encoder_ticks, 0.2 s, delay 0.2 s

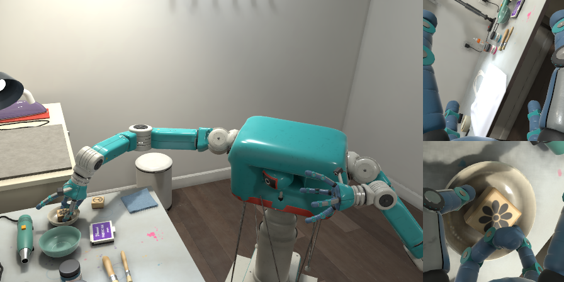R joints 50 86 -29 75 -112 77 -43, 550 -664 32, 35 -32 -88, -70 -72 -1, 53, tips 0 -33 123, 85 0 117, 0 33 123, 17 0 79. L joints 39 48 1 144 -95 53 -102, 377 109 208, 33 -94 -9, -91 -29 -29, 126, tips 0 73 123, 73 0 123, 0 -73 123, -73 0 123. Torso joints 214. Camera 1350 125 807, -86 -29 -42, -35 94 5
2612,3025,1713,2901,777,2922,1556,53,0,-33,123,85,0,117,0,33,123,17,0,79,2490,2597,2061,3687,971,2652,891,126,0,73,123,73,0,123,0,-73,123,-73,0,123,214

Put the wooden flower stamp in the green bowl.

2613,3025,1713,2901,777,2922,1556,36,0,-21,123,85,0,117,0,28,125,17,0,79,2490,2597,2060,3687,971,2652,890,126,0,73,123,73,0,123,0,-73,123,-73,0,123,214
